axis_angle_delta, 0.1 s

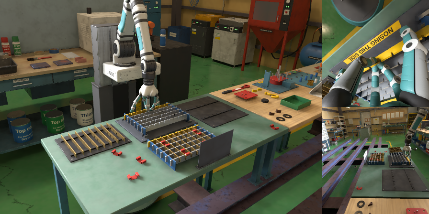R 409 -50 44, 2 -1 -100, 100 0 2, 2, tips 0 -8 147, 89 -29 145, 7 7 147, -5 7 148, -89 -29 145. Base. Camera 1586 -851 703, -73 55 -41, 59 81 3

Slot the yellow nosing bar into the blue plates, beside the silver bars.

position: 0.0 0.0 -0.1; gripper: 0.3; thumb: 0.0 -0.1 0.0; index: 0.0 0.0 0.1; middle: 0.0 0.1 0.0; ring: 0.0 0.1 0.0; little: 0.0 0.0 0.0
base: 0.0 0.0 0.0
